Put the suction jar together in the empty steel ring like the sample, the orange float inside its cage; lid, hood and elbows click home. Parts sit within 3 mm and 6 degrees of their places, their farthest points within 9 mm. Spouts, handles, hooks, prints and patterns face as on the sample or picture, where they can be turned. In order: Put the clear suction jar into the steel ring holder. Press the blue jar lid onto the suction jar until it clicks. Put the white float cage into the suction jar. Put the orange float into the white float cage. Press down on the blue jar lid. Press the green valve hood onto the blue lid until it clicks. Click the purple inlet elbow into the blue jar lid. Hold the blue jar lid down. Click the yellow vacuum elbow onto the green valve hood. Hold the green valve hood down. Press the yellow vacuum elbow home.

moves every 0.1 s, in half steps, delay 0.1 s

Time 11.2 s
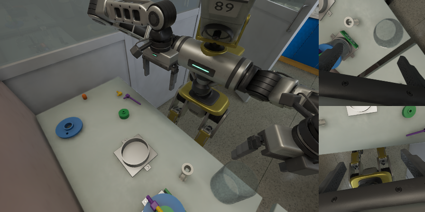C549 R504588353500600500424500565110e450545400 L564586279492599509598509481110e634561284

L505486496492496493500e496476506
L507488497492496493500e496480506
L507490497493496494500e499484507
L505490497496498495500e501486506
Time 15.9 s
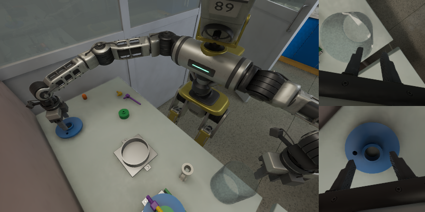C549 R390657351500600500466500594068e440589401 L590624280500600500599500485036e657591301

L499552498
L500562500e511500515
L500556500
L500542500
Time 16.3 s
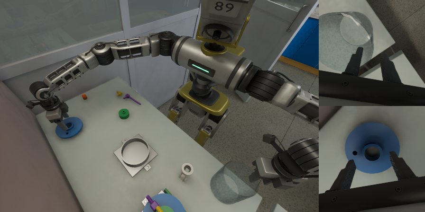C549 R390657351500600500466500594068e440589401 L590636280500600500599500485036e658591303

L500528500
L500514500
hold
hold
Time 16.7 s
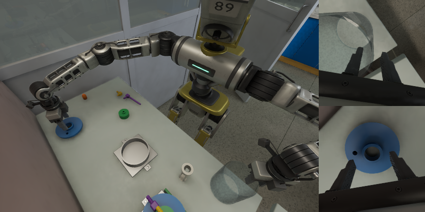C549 R390657351500600500466500594068e440589401 L590640280500600500599500485036e659591303

L500500500500500500464
hold
hold
hold
L500496500
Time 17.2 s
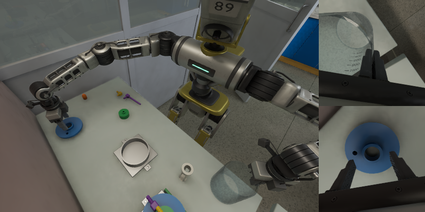C549 R390657351500600500467500594068e440589401 L590640280500600500599500485003e658591303

L500482500
L498464501500502500500
L491454504501518502500
L479448507499536503500
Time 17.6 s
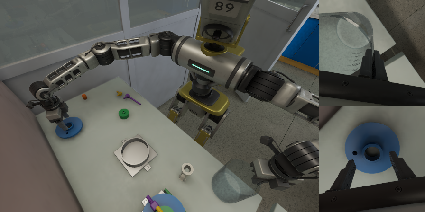C549 R390657351500600500467500594068e440589401 L590634281500600500598500480003e658590302

L465444514498554501500
L454440519500564500500
L447440523500568500500
L443444524501568502500
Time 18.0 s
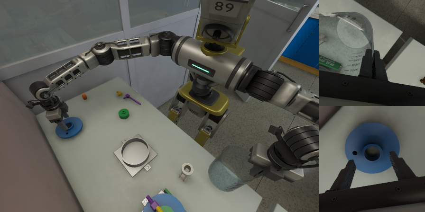C549 R390657351500600500467500594068e440589401 L581621285501600500579499439003e651581293

L441446525501568502500
L438448524501568502500e446432464
L437450525500568500500e443430467
L435454526498566501500
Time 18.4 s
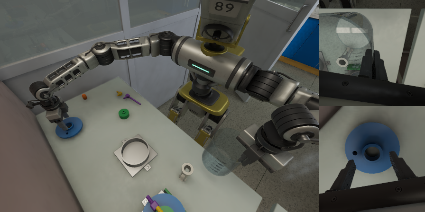C549 R390657351500600500466500594068e440589401 L568610290501600500539500408003e639567284

L432460529501568502500
L430464530501568502500
L430470530501568502500
L428474531500568500500e421456486
